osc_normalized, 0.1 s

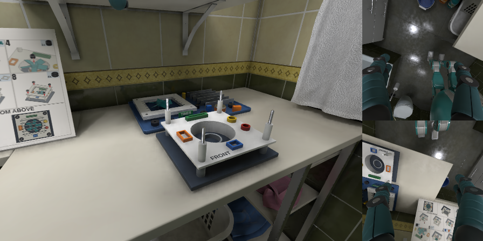R 358 -95 1020, 0 0 -100, 0 100 0, 126, tips 0 -75 146, 12 74 147, -12 74 147. L 380 269 969, 0 0 -100, 0 -100 0, 126, tips 0 75 145, 12 -74 147, -12 -74 147. Base. Head -46 26. Camera 162 -66 974, 63 -64 -43, -72 -70 0

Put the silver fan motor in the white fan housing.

[0.000, 0.000, 0.000, 0.000, 0.000, 0.000, -1.00, 0.000, 0.000, 0.000, 0.000, 0.000, 0.000, 0.000, 0.000, 0.000, 0.000, 0.000, 0.000, 0.000, 0.000, 0.000, -1.00, 0.000, 0.000, 0.000, 0.000, 0.000, 0.000, 0.000, 0.000, 0.000, 0.075, 0.017, -0.073, 0.000, 0.000]
